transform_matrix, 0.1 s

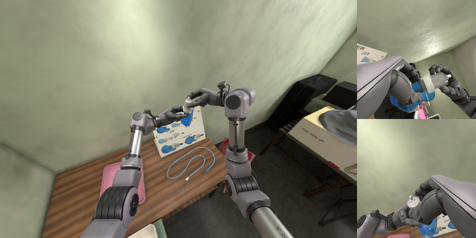R 667 -162 534, 11 86 -50, 99 -16 -4, 28, tips 15 25 124, 22 68 125, 5 69 125, -12 43 56, -28 41 51. L 672 -151 473, -44 -86 25, -86 49 16, 22, tips 9 -24 124, 22 -61 124, 5 -62 124, -12 -44 56, -28 -40 51. Base. Head -13 44. Camera 240 -18 866, 70 -16 -70, -22 -98 0
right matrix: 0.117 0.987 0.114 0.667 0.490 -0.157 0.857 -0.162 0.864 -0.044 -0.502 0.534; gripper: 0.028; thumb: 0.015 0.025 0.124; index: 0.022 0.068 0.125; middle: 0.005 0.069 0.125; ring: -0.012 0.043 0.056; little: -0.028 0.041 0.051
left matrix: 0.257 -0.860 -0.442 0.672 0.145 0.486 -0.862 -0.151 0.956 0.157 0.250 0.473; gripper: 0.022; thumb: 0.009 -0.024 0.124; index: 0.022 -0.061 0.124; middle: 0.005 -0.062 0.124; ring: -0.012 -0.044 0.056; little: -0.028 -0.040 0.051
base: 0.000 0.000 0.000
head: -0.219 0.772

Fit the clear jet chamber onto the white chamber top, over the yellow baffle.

right matrix: 0.121 0.985 0.122 0.668 0.489 -0.166 0.856 -0.162 0.864 -0.044 -0.502 0.532; gripper: 0.013; thumb: 0.021 0.068 0.105; index: 0.020 0.046 0.117; middle: 0.005 0.047 0.115
left matrix: 0.257 -0.860 -0.441 0.673 0.145 0.486 -0.862 -0.151 0.955 0.157 0.250 0.473; gripper: 0.007; thumb: 0.013 -0.045 0.119; index: 0.021 -0.051 0.120; middle: 0.005 -0.053 0.120; ring: -0.012 -0.043 0.056; little: -0.027 -0.039 0.051
head: -0.217 0.773
